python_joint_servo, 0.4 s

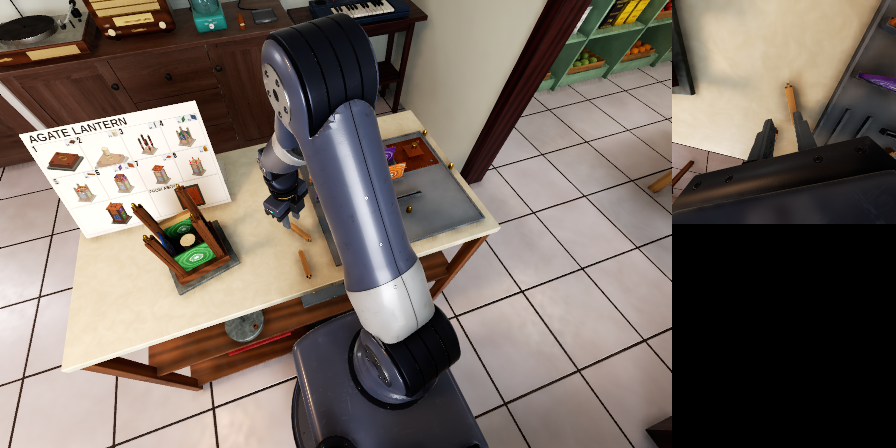R joints -13 43 97 0 40 -22, 473 97 87, 1 0 -100, 59 -81 1, 28. Torso joints 535. Base. Camera 8 131 757, 52 -18 -84, -33 -94 0
arm.servo_j([-0.233, 0.751, 1.686, -0.007, 0.696, -0.392])
arm.gripper.move(0.028)
torso.move(0.535)
base.move(0.000, 0.000, 0.000)

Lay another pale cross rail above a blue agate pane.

arm.servo_j([-0.186, 0.814, 1.716, -0.006, 0.606, -0.355])
